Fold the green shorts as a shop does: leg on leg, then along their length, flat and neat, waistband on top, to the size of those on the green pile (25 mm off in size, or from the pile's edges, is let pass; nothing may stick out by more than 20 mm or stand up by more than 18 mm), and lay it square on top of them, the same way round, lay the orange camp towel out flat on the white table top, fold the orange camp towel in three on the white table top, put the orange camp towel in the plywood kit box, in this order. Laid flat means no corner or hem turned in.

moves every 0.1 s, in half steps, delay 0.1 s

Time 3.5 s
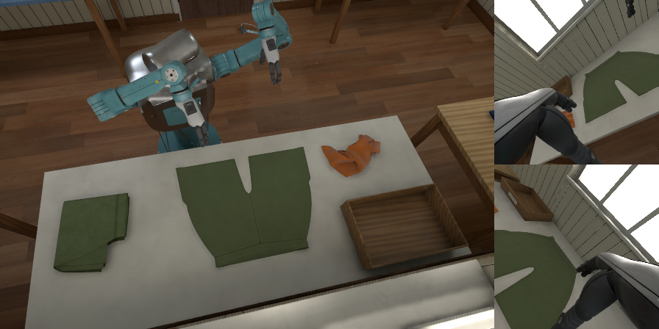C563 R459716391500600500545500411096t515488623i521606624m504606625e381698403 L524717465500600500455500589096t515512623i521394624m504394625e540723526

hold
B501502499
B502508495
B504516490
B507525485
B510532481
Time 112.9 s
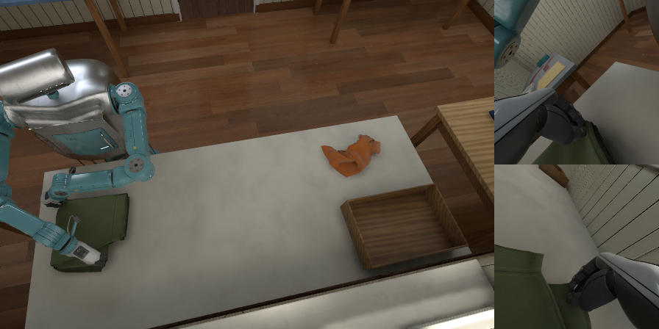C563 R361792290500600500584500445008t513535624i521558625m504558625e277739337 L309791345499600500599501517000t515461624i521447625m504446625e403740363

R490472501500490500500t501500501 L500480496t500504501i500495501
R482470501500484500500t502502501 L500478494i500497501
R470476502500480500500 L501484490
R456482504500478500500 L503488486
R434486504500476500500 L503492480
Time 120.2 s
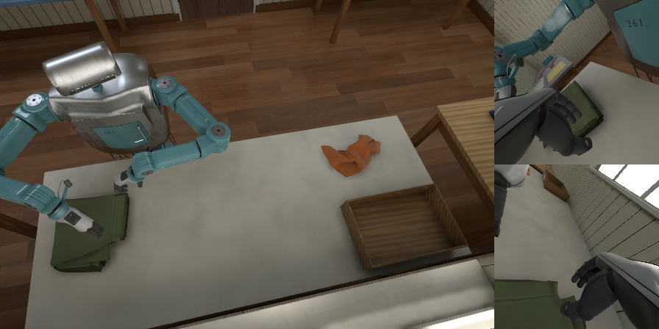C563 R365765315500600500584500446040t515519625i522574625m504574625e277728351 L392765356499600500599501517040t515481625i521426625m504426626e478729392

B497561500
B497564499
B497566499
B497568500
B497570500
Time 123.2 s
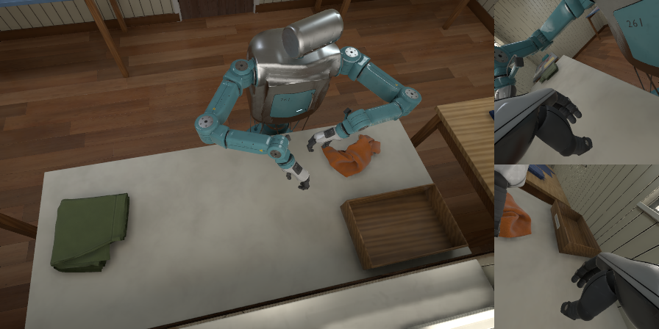C563 R555765363500600500583500445040t515519625i522574625m504574625e467728401 L582765405499600500599501516040t515481625i521426625m504426626e668729440

B500508500
hold
hold
hold
hold
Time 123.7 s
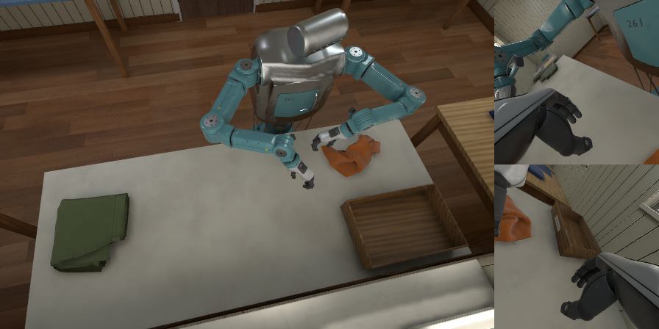C563 R558765364500600500583500445040t515519625i522574625m504574625e471728402 L586765405499600500599501516040t515481625i521426625m504426626e672729441

hold
hold
hold
L506500502500498500500
L514500503i500499500m500499500
L526500505500496500500
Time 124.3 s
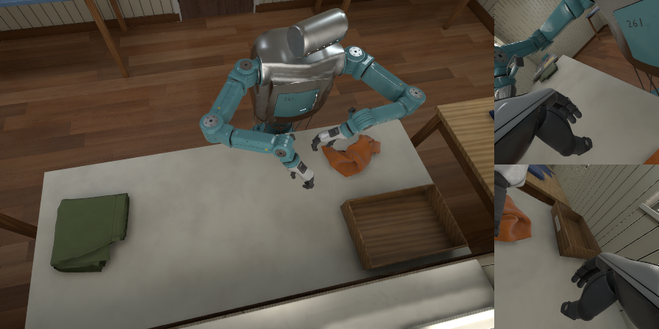C563 R558765364500600500583500445040t515519625i522574625m504574625e471728402 L586765406499600500599501517040t515481625i521426625m504426626e672729441

L536500508500496500500
L547500511500494500500
L557502515500494500500
L567502518500494500500
L575502520502494500500
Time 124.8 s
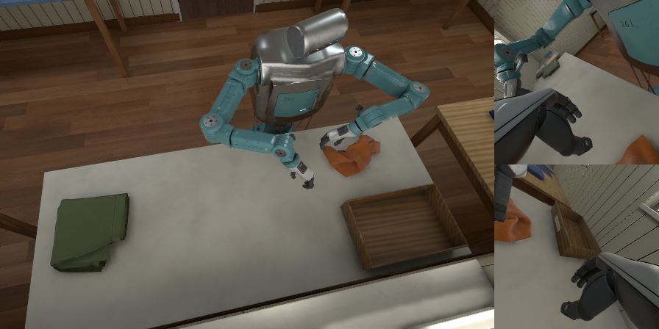C563 R558765364500600500583500445040t515519625i522574625m504574625e471728402 L597765408499600499598501521041t515481625i521425625m504425626e680730450

L581502522502494500500
L581502524500494498500t500501500i500499500m500499500e538492574
L579502524500494498500
L579502524500494500500t501502500
L579502524502494500500
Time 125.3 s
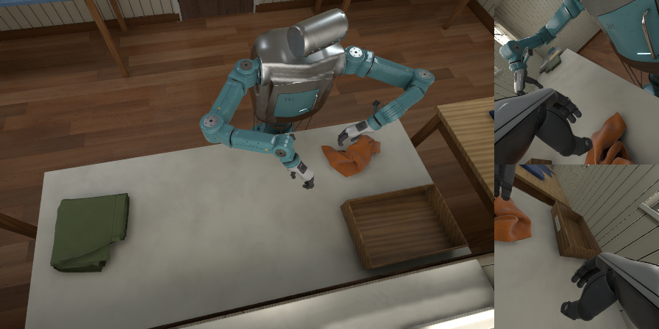C563 R558765364500600500583500445040t515519625i522574625m504574625e471728402 L617765414499600499596501527042t515481625i521425625m504425626e690729469

L579504524502492498500i500499500m501499500
L579504524500492498500
L579504524500492500500t500501500
L581504526500494500500
L583508527502494498500
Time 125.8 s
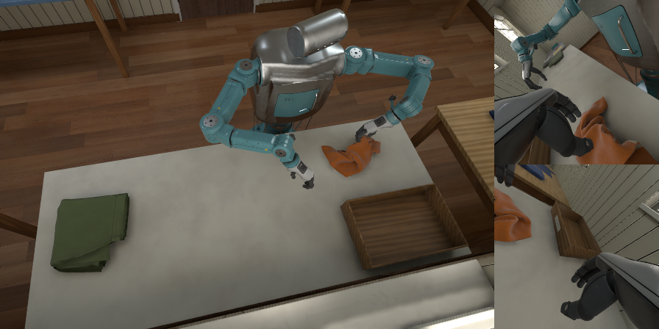C563 R558765364500600500583500445040t515519625i522574625m504574625e471728402 L638766421499600499594501533044t515483625i521424625m504424626e694728488

L584510531502492498500
L584512533500492500500i500499500m500499500
L582516533500494500500
L576520530500494498500t500501500
L567524528502494498500
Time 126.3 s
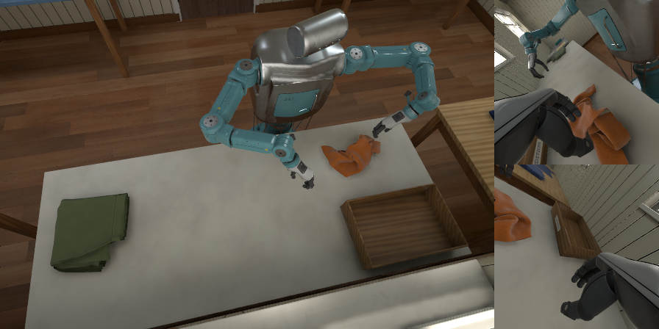C563 R558765364500600500583500445040t515519625i522574625m504574625e471728402 L660769429499600499592501539046t515483625i521423625m505423626e694725505

L555528525502494500500
L539538518500494500500
L527546514500494498500
L518548509500494498500
L512544505500494500500t500501500i500499500m500499500
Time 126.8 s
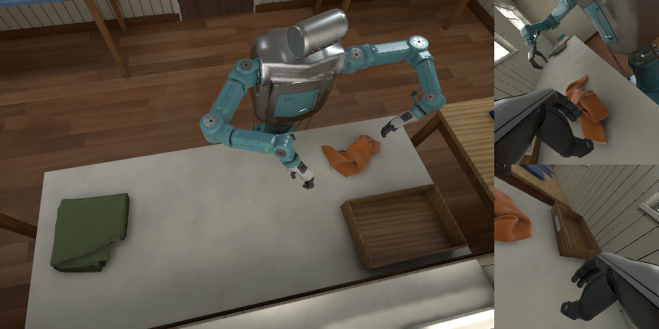C563 R558765364500600500583500445040t515519625i522574625m504574625e471728402 L674778434500600500590500544046t515484625i521423625m505423626e693724512

L506534504500496500500
L502522502
L500510502500498500500
hold
L500500500
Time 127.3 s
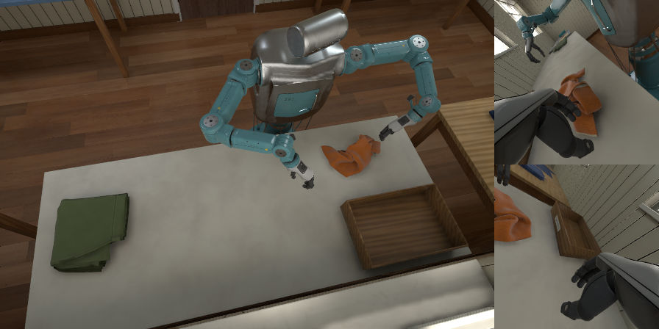C563 R558765364500600500583500445040t515519625i522574625m504574625e471728402 L675786435500600500588500547048t515485625i521422625m505422626e692724512

hold
hold
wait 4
L500502496500506500500
L500506494500510502500
L500512492498514504500
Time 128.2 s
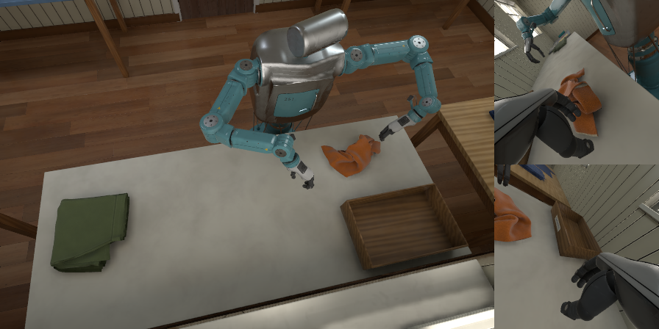C563 R558765364500600500583500445040t515519625i522574625m504574625e471728402 L675786435499600500589501545048t515485625i521422625m505422626e693724512

L500518492498516504500t500499500m500501500
L501520490498518504500
L499522488500520504500
L499522488500520504500
L497522490498518504500i500501500
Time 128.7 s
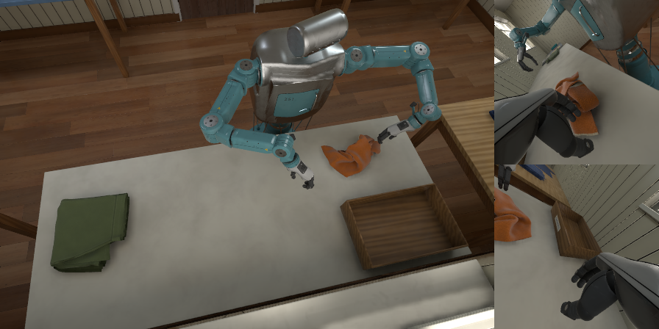C563 R558765364500600500583500445040t515519625i522574625m504574625e471728402 L675791432495600499595505530047t515484625i521422625m505423626e694727505

L496522492498512504500
L494524494500510502500
L492524494
L490522493
L490520495
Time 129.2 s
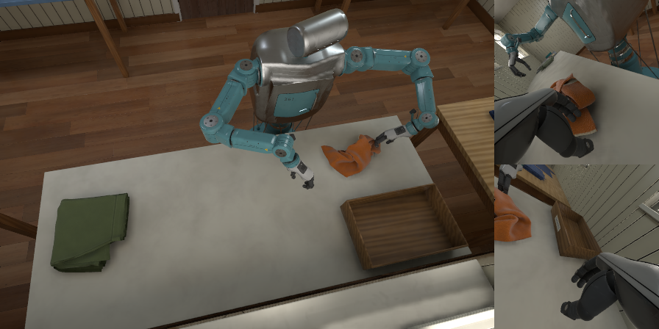C563 R558765364500600500583500445040t515519625i522574625m504574625e471728402 L673797430493600499598507521046t515484625i521423625m505423626e694730499

L490518497
L492516500
L494510500
L498506500m499499500
Lm499499500
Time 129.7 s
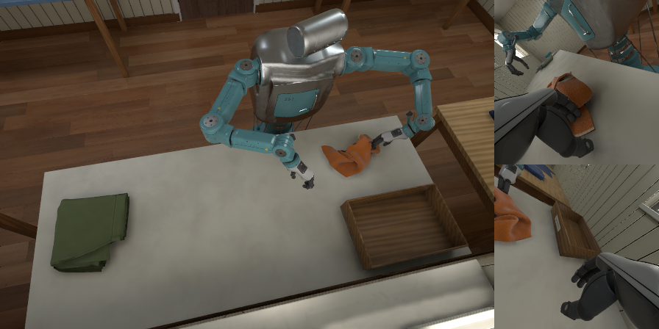C563 R558765364500600500583500445040t515519625i522574625m504574625e471728402 L671800430493600499598507521045t515484625i521424625m505424625e694731498

Li500499500
Li500498500m500498500
hold
L500504500t500497500i500501500m500500501
Lt500491499i500505500m500503500
Lt500497499i500501500m500500501
L500504500t500501500m500501500
Lt500501500i500501500
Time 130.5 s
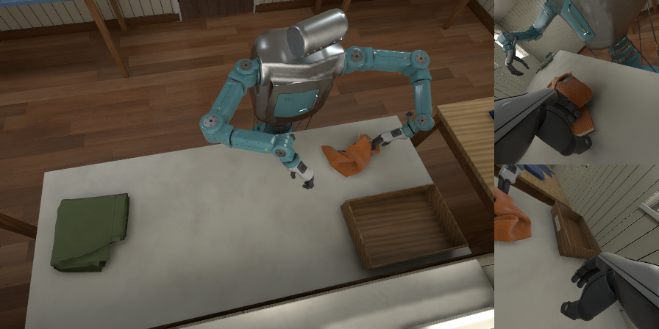C563 R558765364500600500583500445040t515519625i522574625m504574625e471728402 L671800430493600498598507521039t515479624i521425625m504425625e694732498

L500504500t500494500i500504500m500502500
L498506500t500500501i500501500m500501500
Lt501491499i500506499m500503500
L500504500t500499500i500502500m500501500
L498504500t500496499
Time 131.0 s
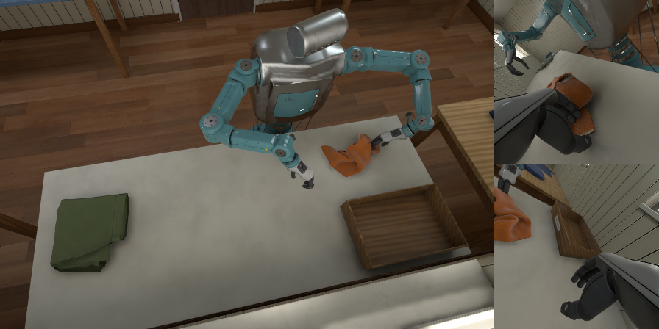C563 R558765364500600500583500445040t515519625i522574625m504574625e471728402 L671800429493600498598508521033t516475624i521428625m504427625e694732498

Lt500489498i500507499m500503500
L498504500t502478493i500514496m500507498
Lt503472490i499519495m500509498
L500504500t502479491i499515495m500509498
L498502500t501487494i499511496m500507499
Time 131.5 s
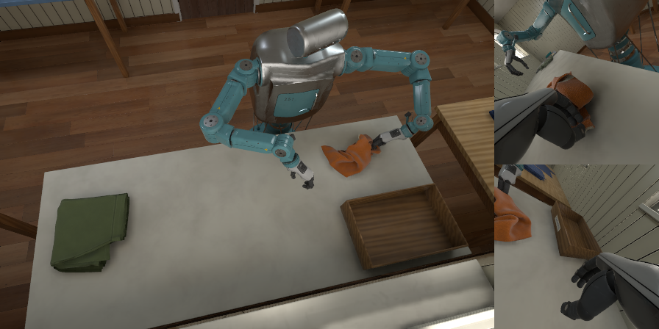C563 R558765364500600500583500445040t515519625i522574625m504574625e471728402 L670801429493600498598507521004t517456619i521439623m504435622e694732498

Lt502488495i500512496
L498504500t502488495i500513496m500505500
Lt502487495
L498504500t502485494i499515495m500506499
Lt502486494
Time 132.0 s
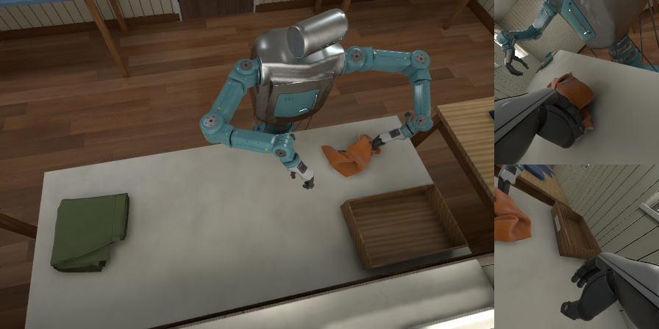C563 R558765364500600500583500445040t515519625i522574625m504574625e471728402 L669801429493600498598507521000t516455620i521440624m504439623e694732498

L498504500t502484493i500516495m500506499
L498504502
L496504502t503482492i500516494m501506498
Lt502481491i498517493m501507498
L498504500t502480491i498517493
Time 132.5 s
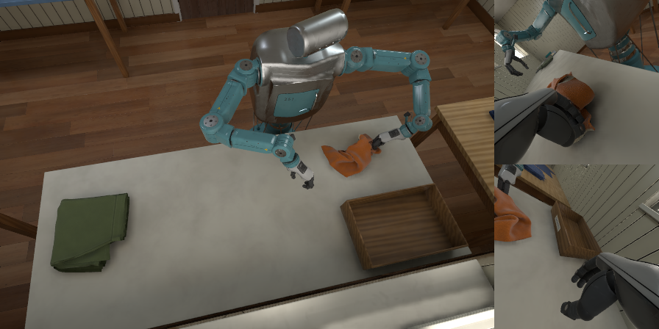C563 R558765364500600500583500445040t515519625i522574625m504574625e471728402 L669800429493600498598507521000t516456621i522442624m504441623e694732498

L498504500
L498504500t503479490m500507497
L498504500i500518492m500507497
L498504500m500507497
hold
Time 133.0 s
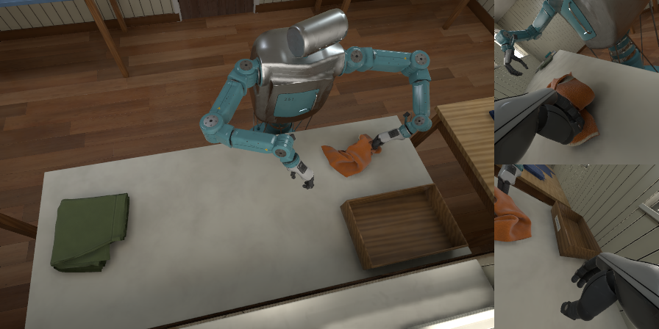C563 R558765364500600500583500445040t515519625i522574625m504574625e471728402 L668801429493600499598507521000t515450619i522445624m505445622e694732498

hold
L500502500i497515494
hold
hold
Li500516493m500505499
Lt504484492
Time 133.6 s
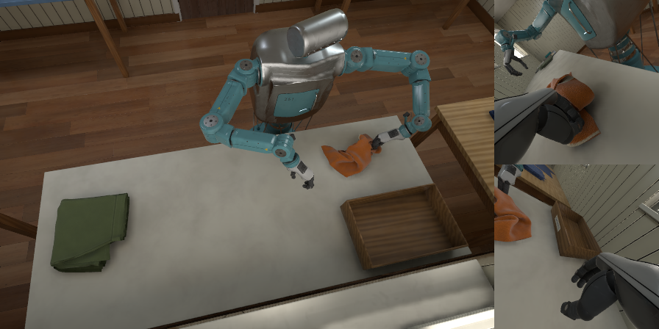C563 R558765364500600500583500445040t515519625i522574625m504574625e471728402 L668801429493600499598507521000t514450619i519445624m504445622e694732498

hold
Lt504484492i498516493m500505498
Lt504484492
Lt504483492
Lm501505498
Lt504483491i497516492m501506498
L506502500
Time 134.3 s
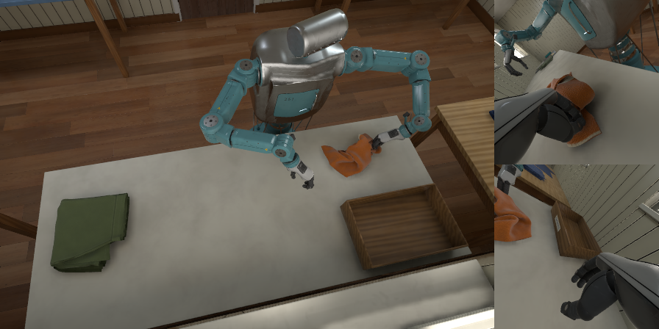C563 R558765364500600500583500445040t515519625i522574625m504574625e471728402 L668801429493600499598507521000t514449620i522446624m504446623e694732497

L510502503
L516504503t505489495i503515494m500505498
L520504503t504503501i503506498m500501500
L522504505t502513504i502500500m500497501
L522502505t502515504i501497501m500496502
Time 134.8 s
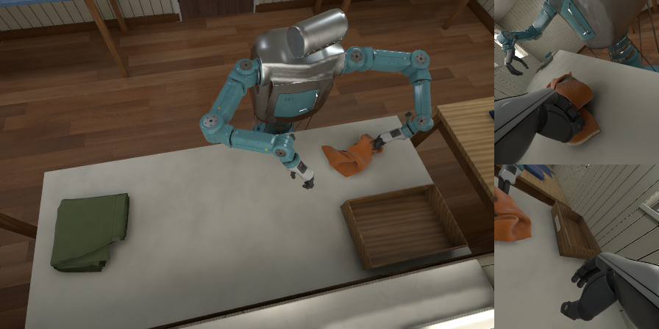C563 R558765364500600500583500445040t515519625i522574625m504574625e471728402 L671801430493600499598507521000t514451621i521445625m504446624e694732498

L522502505i501496501m500495502
L520502503t501508502i501496501m500496501
L518504503t500508502i501496501
L516504503t500509502i500496501m500497501
L510500503t500509502i500496500
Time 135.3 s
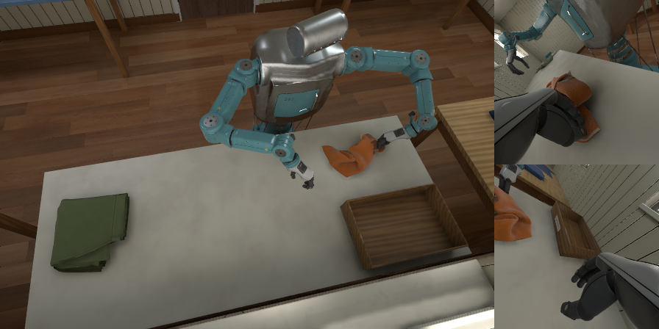C563 R558765364500600500583500445040t515519625i522574625m504574625e471728402 L675801430493600498598507521006t516461623i521441626m504440625e694732498

L506498502t500510502i500495500m500497500
L504492502t500509501
L502488500t500509501i500496500m500497500
L500486500t500507500i500498500m500498500
L498488500t500501500
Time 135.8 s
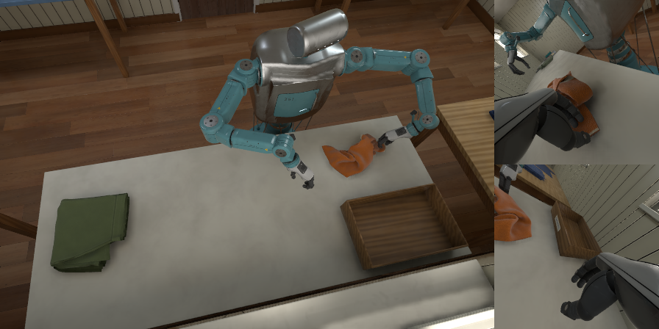C563 R558765364500600500583500445040t515519625i522574625m504574625e471728402 L676799431493600499598507521023t515473625i521436626m504436626e694731499

L496492498t500500499i500498500m500497499
L496494498t500498499
L496496500t500503499i500495500m500494500
L498496500500500498500t500501500i500498500m500498500
L496496500t500507500i500493500m500493500
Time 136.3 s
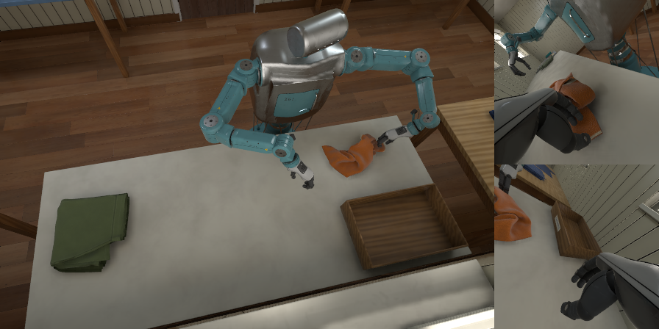C563 R558765364500600500583500445040t515519625i522574625m504574625e471728402 L676797431493600499598507521028t515475624i521432626m504431625e694731499

L496496500t500502500i500498500m500498500
L496498500t500507500i500493500m500493500
L496500500t500502500i500498500m500499500
L496500500500500498500t500506500i500494500m500494500
hold
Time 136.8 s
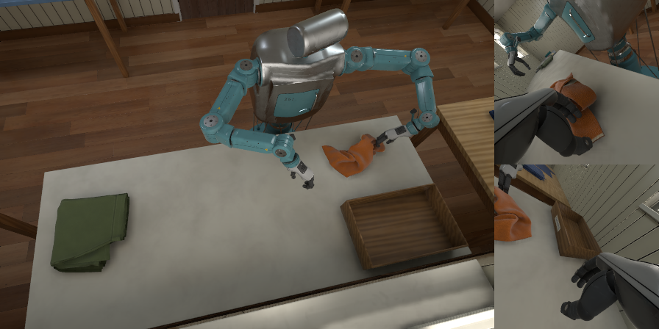C563 R558765364500600500583500445040t515519625i522574625m504574625e471728402 L675796431494600499598506521040t515481624i521425626m504426625e694730500

hold
hold
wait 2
L498502500500496500500i500501500m500501500
L498504500500490500500t500498500i500502500m500502500
L496506500500486500500t500495500i500503500m500501500
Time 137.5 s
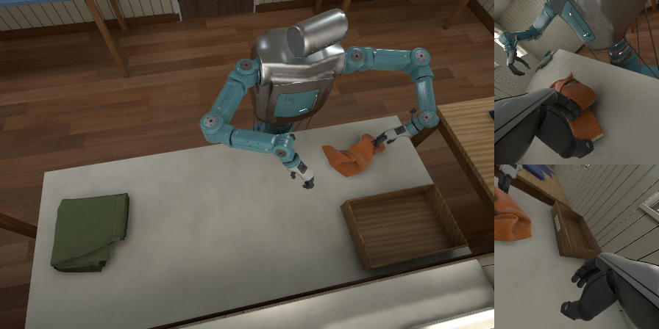C563 R558765364500600500583500445040t515519625i522574625m504574625e471728402 L674796430495600499597505522048t515484624i521422626m504422625e694730500

L494508500500486500500t500497500m500502500
L494510498500486500500t500496500i500503500
L496510498500486500500t500493499i499506499m500504500
L496510500500488500500t500501500i499500500m500501500
L496510500500492500500t500502500i500498500
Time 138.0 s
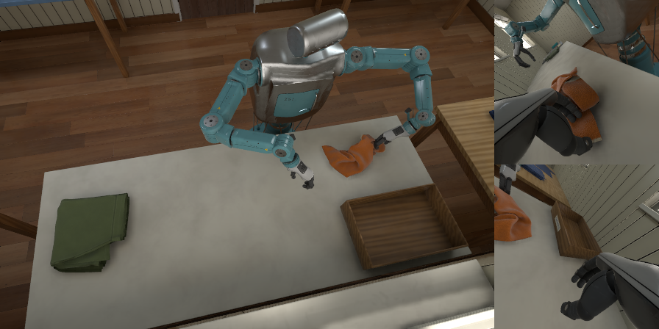C563 R558765364500600500583500445040t515519625i522574625m504574625e471728402 L673798430495600498594505534038t515479624i521427625m504425625e694729502

L496510500
L496512500i500497500
L496512500i500497500
L496510500t500499500i500498500m500501500
L498510500t500495499i500501500
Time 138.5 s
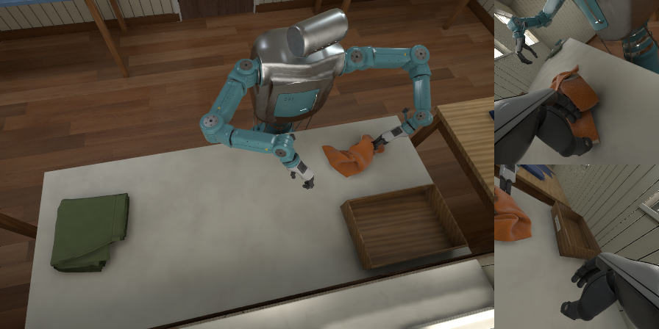C563 R558765364500600500583500445040t515519625i522574625m504574625e471728402 L672800430495600498593505538039t515481624i521428625m504426625e694729503

L498510500500500500500t501488498i500505500m500502500
Lt502480495i500511498m500505499
Lt502474492i500516496m500508498
Li500515496m500508499
Lt501490497m500507499
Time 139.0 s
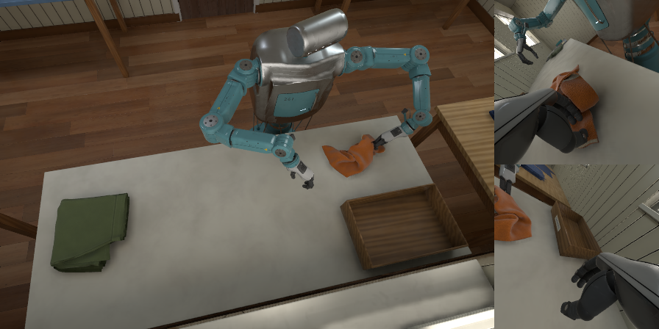C563 R558765364500600500583500445040t515519625i522574625m504574625e471728402 L672800430494600497592506538013t517462620i521438623m504431623e694729503

L502506502500500500500t500501502i500502501m500504501
Lt498520507i500489504m500497503
Li500488504
L502504502502500502500t499514505m500498503
L500506500t499508502i500490503
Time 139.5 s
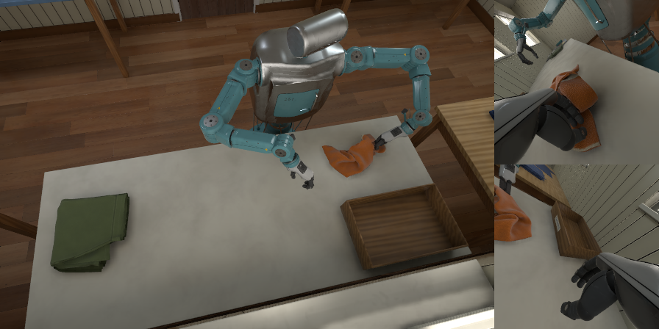C563 R558765364500600500583500445040t515519625i522574625m504574625e471728402 L672801430494600497592507538014t515467623i521440624m504434624e694729503

L500508500500502502500t500502501i500496502m500501501
Lt500496500i500499501
Lt501490498i500503499m500502499
Lt501483495i500508497m500505498
L500508500500500502500t502478492i500513495m500508497
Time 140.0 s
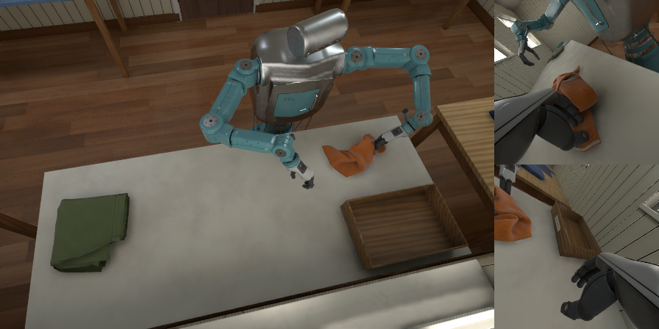C563 R558765364500600500583500445040t515519625i522574625m504574625e471728402 L672800430492600496592509537016t515467624i521438625m504435625e694729503

Lt502478491i499514495m500508497
L502506502500500502500t503481491i499514494m500507497
L502508502500500502500t503482492i499514495m500507498
L502508502500500502500
L502508502500500504500t504482491i500515494m501507498
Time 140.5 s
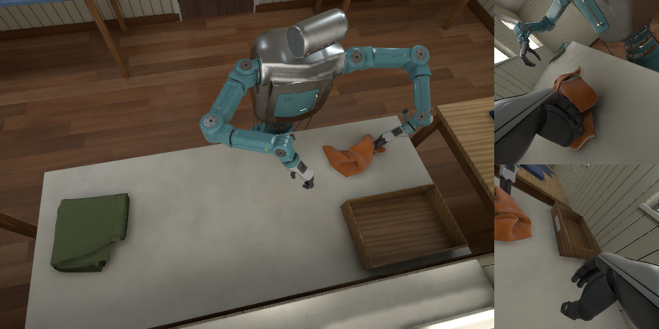C563 R558765364500600500583500445040t515519625i522574625m504574625e471728402 L672800430490599495592511537000t515456621i520442623m504440623e694729503

Lt504481491i500516494m501508498
L502508502500502504500t504480490m501508497
L502508502500502504500
L502506502500500504500i498512495m500508497
Lt504486493
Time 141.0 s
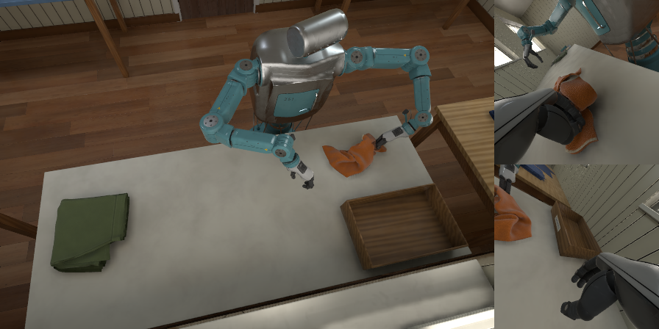C563 R558765364500600500583500445040t515519625i522574625m504574625e471728402 L672801430487599495592514537000t514449619i522447623m505444623e694730503

L502504500500500502500
Lt505485493i499513494
Li499514494m500506498
hold
Lm500507498
Lt505484492i499514493
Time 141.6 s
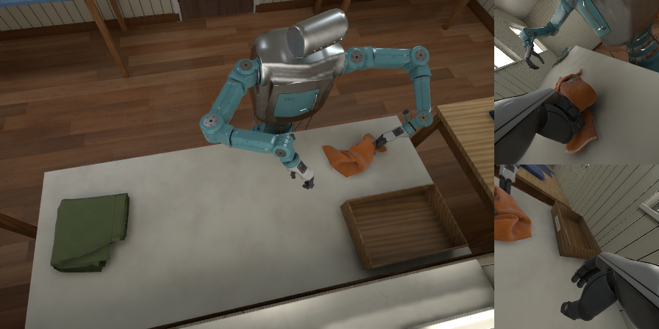C563 R558765364500600500583500445040t515519625i522574625m504574625e471728402 L672801430485599494591516537000t513449619i521447623m504445623e694730503

hold
L502504500m501507497
Li497512495
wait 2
Lt504485492i496510495m500508497
hold
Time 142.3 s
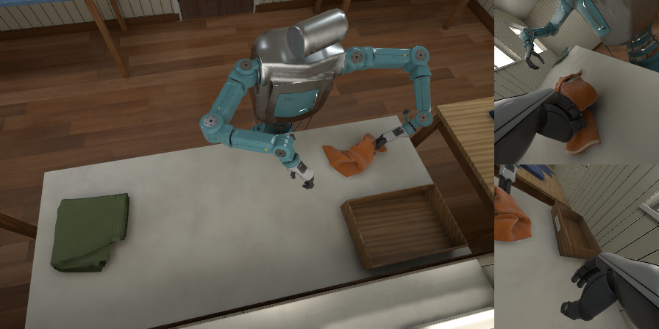C563 R558765364500600500583500445040t515519625i522574625m504574625e471728402 L672801430485599494591516537000t514448619i524452622m504445623e694730503

hold
L502502500t506484492i499511495
L502498500500498498500
L502494498500496498500
L504488498502492498500t504488493i496508495m501507497
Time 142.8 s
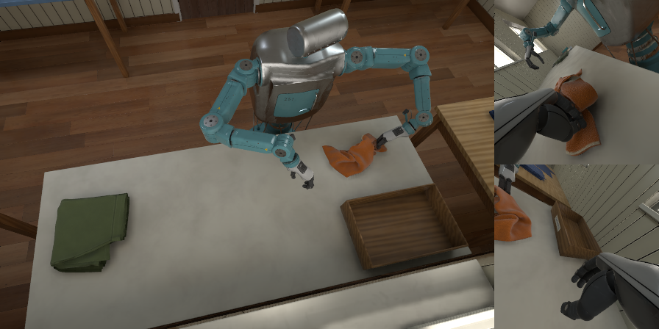C563 R558765364500600500583500445040t515519625i522574625m504574625e471728402 L672800430485599494591516537000t514447619i523453622m503445624e694729503

L504484498502486498500t502500500i496500500m501503499
L504482500502482498500t501516505i498491503m500496501
L504480500502478498500t502521506i500488503m500495501
L504482498504476498500t502521506i500487503m500494501
L506486498504474496500t502522506i501486503m500493502
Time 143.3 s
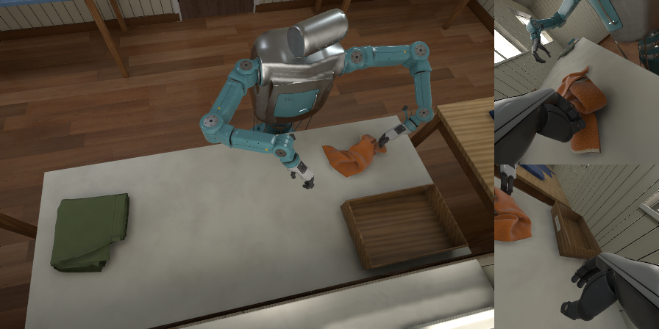C563 R558765364500600500583500445040t515519625i522574625m504574625e471728402 L673796430488599494586513550000t513447618i521452622m503445624e694727507

L506490498504472496500t501522505i501485504m500493502
L508492496504470496500t502522504i501483504m501493501
L508492494504468496500t501509501i500494501m501497500
L508494494504468496500t501508501i500493501m501494500
L506496496504468496500i500496500m500496500
